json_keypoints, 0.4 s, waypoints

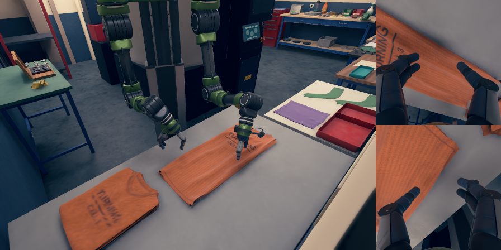R 461 -35 127, 0 0 -100, -36 -93 0, 73, tips 0 -46 145, 12 44 146, -12 44 146. L 564 276 127, 0 1 -100, 80 -60 0, 73, tips 0 46 145, 12 -44 146, -12 -44 147. Base. Camera 1187 -76 762, -80 14 -58, 19 98 -3
{"right": {"points": [460.0, -34.2, 247.4, 477.4, 8.4, 127.3, 443.6, -78.0, 127.6], "thumb": [0.0, -45.6, 145.4], "index": [11.5, 44.4, 146.4], "middle": [-11.5, 44.1, 146.4]}, "left": {"points": [564.5, 275.4, 247.2, 601.7, 248.2, 127.1, 527.2, 304.2, 127.4], "thumb": [0.0, 45.8, 145.2], "index": [11.5, -44.5, 146.5], "middle": [-11.5, -44.5, 146.7]}, "base": [0.0, 0.0, 0.000]}

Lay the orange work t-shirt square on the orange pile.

{"right": {"points": [411.2, 86.2, 222.6, 405.5, 132.6, 102.8, 417.0, 40.5, 102.5], "thumb": [0.0, -45.9, 145.4], "index": [11.5, 44.5, 146.3], "middle": [-11.5, 43.5, 146.3]}, "left": {"points": [551.5, 273.4, 222.0, 581.0, 237.4, 102.1, 522.0, 309.1, 102.0], "thumb": [0.0, 46.0, 145.2], "index": [11.5, -44.8, 146.1], "middle": [-11.5, -44.4, 146.8]}, "base": [0.0, 0.0, -0.001]}
